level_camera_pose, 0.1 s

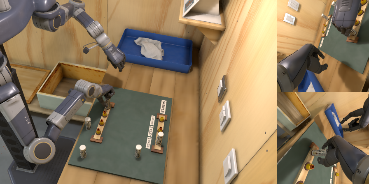R -70 918 829, 38 92 -3, 18 -5 98, 22, tips 15 22 124, 15 72 125, 6 45 72, -10 40 66, -21 39 59. L -30 832 994, 22 95 24, -73 0 68, 11, tips 15 -29 124, 15 -65 125, 7 -43 74, -9 -40 66, -22 -39 60. Base. Camera 996, 7 71 70, 100 -10 0
R483730457538592497518495598022t500500500i500500500m500500500r500500500l500500500 L492708498522595524427500568011t500500500i500500500m500500500r500500500l500500500 B500500500

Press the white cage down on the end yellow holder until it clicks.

R483728457537593496518497598021m500498505 L493708498522595524427500568011i499501500l500499499
